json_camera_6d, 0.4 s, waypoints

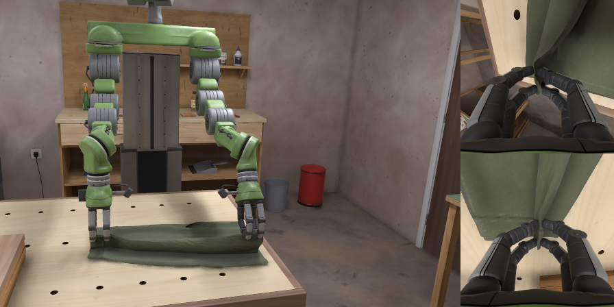R -364 229 1152, -4 98 20, 27 20 -94, 1, tips 18 -3 147, 18 14 147, -18 11 147, -18 -6 146. L 62 230 1161, 8 98 -18, -27 20 94, 1, tips 18 5 145, 18 -12 146, -18 -5 146, -18 11 144. Base. Camera 1478, 5 -97 -25
{"right": {"position": [-0.364, 0.229, 1.152], "rotation": [0.962, -0.018, 0.272, 0.270, 0.201, -0.942], "gripper": 0.001, "thumb": [0.018, -0.003, 0.147], "index": [0.018, 0.014, 0.147], "middle": [-0.018, 0.011, 0.147], "ring": [-0.018, -0.006, 0.146]}, "left": {"position": [0.062, 0.230, 1.161], "rotation": [-0.961, 0.023, -0.275, -0.265, 0.195, 0.944], "gripper": 0.001, "thumb": [0.018, 0.005, 0.145], "index": [0.018, -0.012, 0.146], "middle": [-0.018, -0.005, 0.146], "ring": [-0.018, 0.011, 0.144]}, "base": [0.000, 0.000, 0.000]}

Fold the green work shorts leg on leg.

{"right": {"position": [-0.364, 0.234, 1.153], "rotation": [0.963, -0.023, 0.270, 0.269, 0.208, -0.941], "gripper": 0.000, "thumb": [0.018, 0.032, 0.121], "index": [0.018, -0.034, 0.110], "middle": [-0.018, -0.037, 0.109], "ring": [-0.018, 0.038, 0.109]}, "left": {"position": [0.062, 0.241, 1.163], "rotation": [-0.961, 0.023, -0.275, -0.265, 0.195, 0.944], "gripper": 0.000, "thumb": [0.018, -0.025, 0.123], "index": [0.018, 0.033, 0.112], "middle": [-0.018, 0.038, 0.109], "ring": [-0.018, -0.031, 0.114]}, "base": [0.000, 0.000, 0.000]}
